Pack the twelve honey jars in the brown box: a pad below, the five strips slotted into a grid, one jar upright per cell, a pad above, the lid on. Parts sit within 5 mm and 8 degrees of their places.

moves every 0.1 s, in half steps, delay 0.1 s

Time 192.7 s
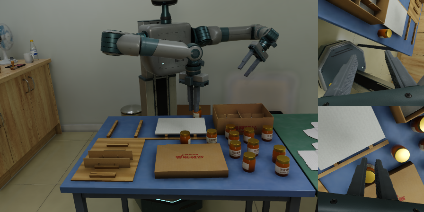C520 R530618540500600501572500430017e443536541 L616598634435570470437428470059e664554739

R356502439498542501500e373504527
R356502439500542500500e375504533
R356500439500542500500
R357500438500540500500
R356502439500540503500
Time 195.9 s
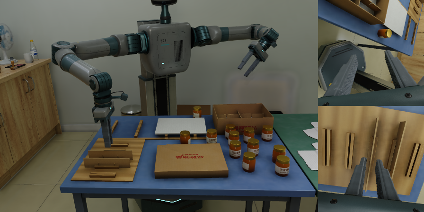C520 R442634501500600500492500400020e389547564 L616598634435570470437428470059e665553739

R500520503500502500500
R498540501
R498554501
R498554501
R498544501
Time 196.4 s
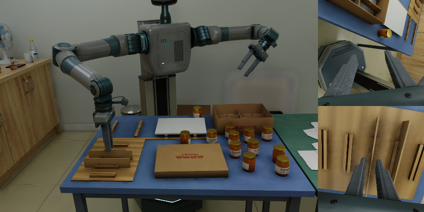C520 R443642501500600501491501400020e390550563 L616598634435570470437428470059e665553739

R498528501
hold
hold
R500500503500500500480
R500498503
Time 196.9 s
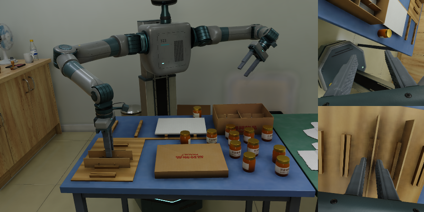C520 R442646501500600500491500400013e390551563 L616598634435570470437428470059e665553739

hold
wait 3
R498482501
R498460501
R498424501
R500392503
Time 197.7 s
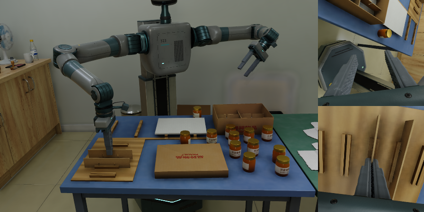C520 R442643501500600500491500400002e390550563 L616598634435570470437428470059e665553739

R504368505500498500500e489454512
R511360509500496500500
R533372527500488500500
R560394546500478500500
R588428567501468502500
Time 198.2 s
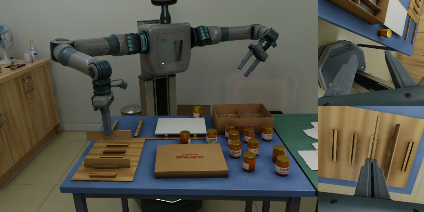C520 R445618503500600500494500400002e388542565 L616598634435570470437428470059e665553739

R606460578501462502500
R617484584503460500500e541480471
R621498586502458499500
R622502588502458499500
R622504588502458499500
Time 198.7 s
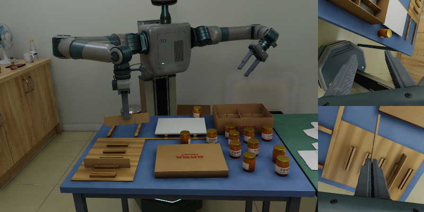C520 R467612518499600500520500402002e395538560 L616598634435570470437428470059e665553739

R624504584502458499500
R627504581502458499500e586486450
R627504578502458499500e596482449
R629504577502458499500e605482450
R629504574502458499500e612486452
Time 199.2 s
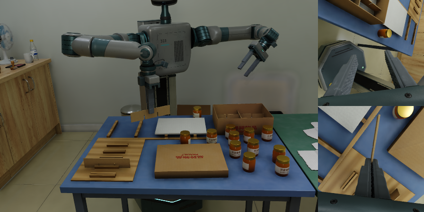C520 R491613534499600500547501412002e412535551 L616598634435570470437428470059e665553739

R630504573500458497500e620488456
R631504570500458497500
R632504566499458498500
R634504562500458500500
R634504559500458500500e645498476
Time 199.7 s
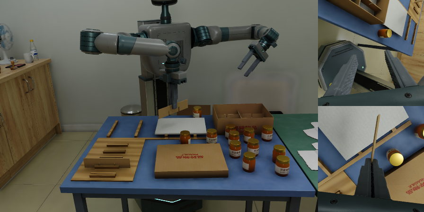C520 R518614547499600500570500429002e437533543 L616598634435570470437428470059e665553739

R637504556502458499500e647498485
R638504553500458497500
R639502549500458497500
R640502544500460497500
R643504538499460498500
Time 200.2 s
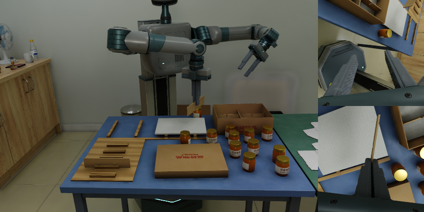C520 R545615558499600500588501452002e466533541 L616598634435570470437428470059e665553739

R644504533499460498500
R644504530499460498500e645514531
R644502527499460498500e642514540
R646502526500462497500e640518547
R646504526500462497500e639522555
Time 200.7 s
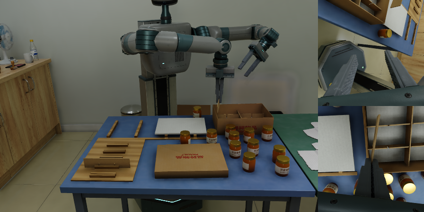C520 R574616564499600500598501478002e495536548 L616598634435570470437428470059e665553739

R644504524500462497500
R644504524499462498500
R640510522497462497500
R632516522497464497500
R601526517497472497500
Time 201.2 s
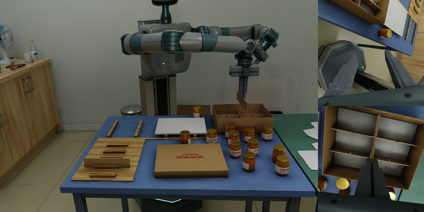C520 R603618569499600501600501504002e522542562 L616598634435570470437428470059e665553739

R564530511499482498500
R529524504
R510512499
hold
R497500500499500498500
